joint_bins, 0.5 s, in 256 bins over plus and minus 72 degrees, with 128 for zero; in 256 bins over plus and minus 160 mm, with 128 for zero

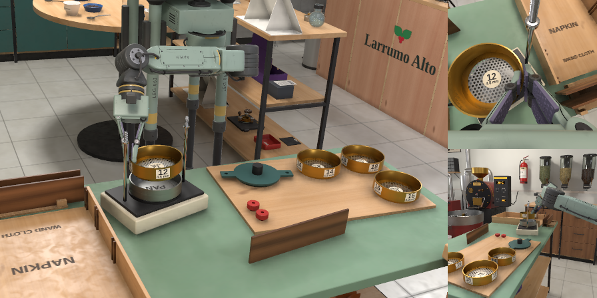R joints 1 107 87 82 108 80 -67, 780 -444 145, 58 -20 -79, -32 -95 0, 4. Torso joints 618. Base. Camera 2047 -870 805, -80 43 -42, 44 90 8

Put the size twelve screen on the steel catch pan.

125 124 129 133 131 124 123 0 128 128 128 128
